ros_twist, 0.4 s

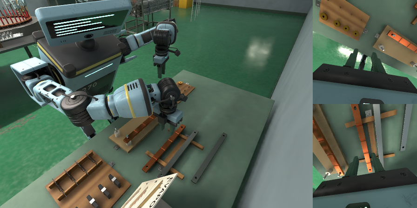R 615 -20 128, 0 0 -100, 100 1 0, 38. L 373 263 185, 0 0 -100, 25 -97 0, 40. Base. Camera 879 -412 674, -48 59 -65, 78 62 -2

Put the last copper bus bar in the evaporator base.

right_twist: {linear: {x: -0.004, y: 0.002, z: -0.146}, angular: {x: 0.00, y: 0.00, z: 0.00}}
right_gripper: {position: 0.038}
left_twist: {linear: {x: 0.000, y: 0.000, z: 0.000}, angular: {x: 0.00, y: 0.00, z: 0.00}}
left_gripper: {position: 0.040}
cmd_vel: {linear: {x: 0.000, y: 0.000}, angular: {z: 0.000}}
